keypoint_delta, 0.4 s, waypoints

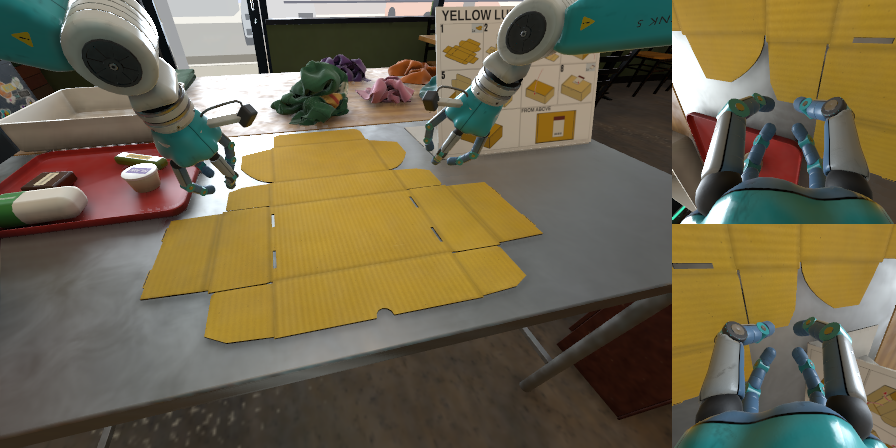R 205 234 465, -20 92 33, 58 -15 80, 32, tips 0 -23 123, 23 0 123, 0 23 123, -23 0 123. L -198 235 378, 5 92 38, 86 16 -49, 33, tips 0 23 123, 23 0 123, 0 -23 123, -23 0 123. Base. Head 0 42. Camera 291, 0 67 74, 100 0 0

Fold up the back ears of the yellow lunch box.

R500538497497501497503500504t500499500i501500500m500501500r499500500 L501535501504502498497500503t500500500i500500500m500500500r500500500 B500500500
